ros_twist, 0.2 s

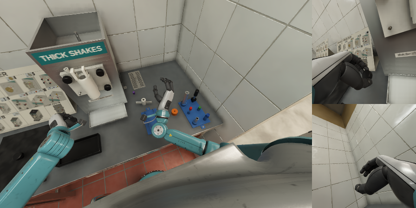R 510 -180 935, 100 0 0, 0 -77 64, 35, tips 15 22 125, 24 72 126, 7 72 125. L 520 270 834, 48 -10 -87, -71 -63 -32, 22, tips 15 -26 124, 24 -64 125, 6 -63 125. Base. Camera 138 -25 1344, 53 -20 -82, -35 -94 0

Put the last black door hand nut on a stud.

right_twist: {linear: {x: 0.000, y: 0.000, z: 0.000}, angular: {x: 0.00, y: 0.00, z: 0.00}}
right_gripper: {position: 0.035}
right_thumb: {thumb_x: 0.000, thumb_y: 0.000, thumb_z: 0.000}
right_index: {index_x: 0.000, index_y: 0.000, index_z: 0.000}
right_middle: {middle_x: 0.000, middle_y: 0.000, middle_z: 0.000}
left_twist: {linear: {x: -0.003, y: -0.059, z: 0.070}, angular: {x: -0.19, y: -0.73, z: 0.19}}
left_gripper: {position: 0.007}
left_thumb: {thumb_x: 0.000, thumb_y: 0.000, thumb_z: 0.000}
left_index: {index_x: 0.000, index_y: 0.000, index_z: 0.000}
left_middle: {middle_x: 0.000, middle_y: 0.000, middle_z: 0.000}
cmd_vel: {linear: {x: 0.000, y: 0.000}, angular: {z: 0.00}}
